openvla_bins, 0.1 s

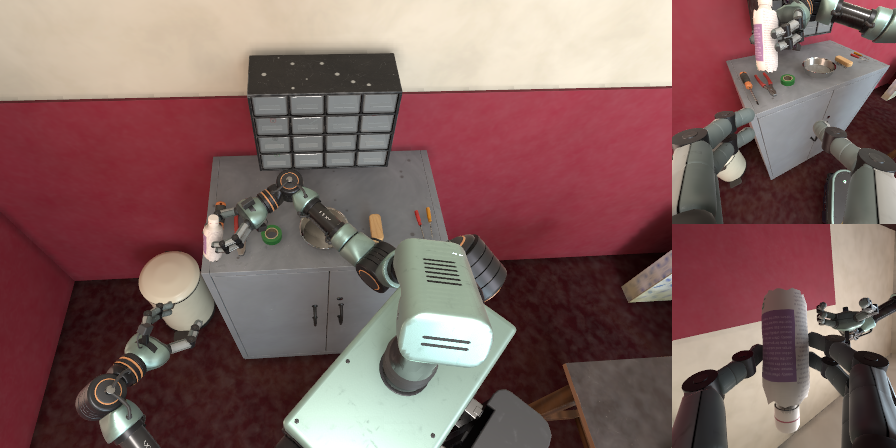R -304 35 1099, -79 57 -22, 59 62 -52, 40, tips 0 -27 144, 12 30 146, -12 28 146. L -353 214 1008, 34 -45 82, 91 39 -16, 62, tips 0 40 146, 12 -38 146, -12 -39 146. Camera 1167, 3 -54 -84

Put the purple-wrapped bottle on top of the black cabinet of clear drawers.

133 106 125 135 136 131 50 128 128 128 128 128 128 128 128 128 128 130 126 128 128 128 125 128 128 128 128 128 128 128 128 128
